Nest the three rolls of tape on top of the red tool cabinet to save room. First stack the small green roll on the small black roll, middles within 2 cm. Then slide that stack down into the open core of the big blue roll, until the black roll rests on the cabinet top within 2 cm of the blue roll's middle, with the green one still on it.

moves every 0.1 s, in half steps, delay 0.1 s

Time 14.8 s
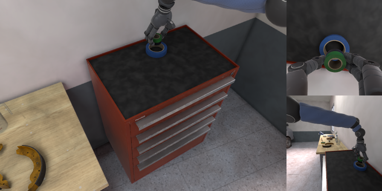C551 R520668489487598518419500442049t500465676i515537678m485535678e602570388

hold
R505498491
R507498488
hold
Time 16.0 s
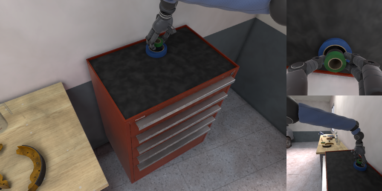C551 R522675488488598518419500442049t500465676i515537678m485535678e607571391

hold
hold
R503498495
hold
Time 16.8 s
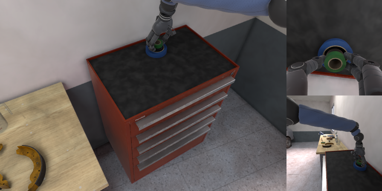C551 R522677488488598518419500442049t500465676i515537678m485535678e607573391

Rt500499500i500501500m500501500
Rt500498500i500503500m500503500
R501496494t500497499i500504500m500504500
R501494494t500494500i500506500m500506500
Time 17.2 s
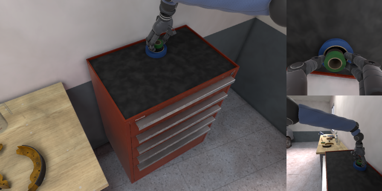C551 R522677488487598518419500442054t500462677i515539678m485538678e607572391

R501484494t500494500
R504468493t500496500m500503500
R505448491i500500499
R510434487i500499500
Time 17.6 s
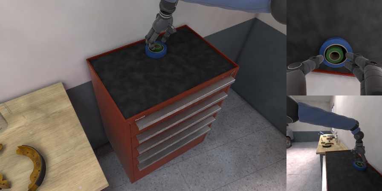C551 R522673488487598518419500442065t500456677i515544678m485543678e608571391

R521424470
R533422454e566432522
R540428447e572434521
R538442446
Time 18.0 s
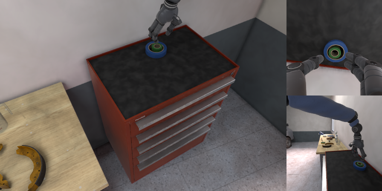C551 R526657482487597519419501442065t500456677i515543678m485543678e620557395

R528458454
R521470466
R510484480
hold
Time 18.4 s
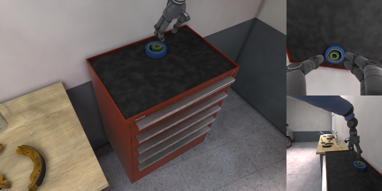C551 R532649474487597519419500442065t500456677i515543678m485543678e633547398

hold
R500496496
hold
hold
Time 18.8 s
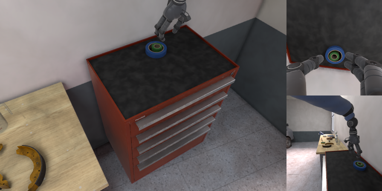C551 R532650473488598518419500442065t500456677i515543678m485543678e634546398

hold
hold
hold
hold
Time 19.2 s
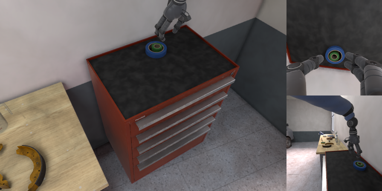C551 R532649473487598518419500442065t500456677i515543678m485543678e634546398

hold
hold
hold
hold
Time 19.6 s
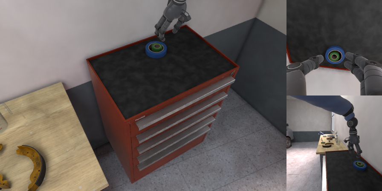C551 R532649473488598518419500442065t500456677i515543678m485543678e634546398

hold
hold
hold
hold
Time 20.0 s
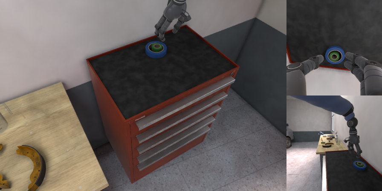C551 R532649473487598518419500442065t500456677i515543678m485543678e634546398

done
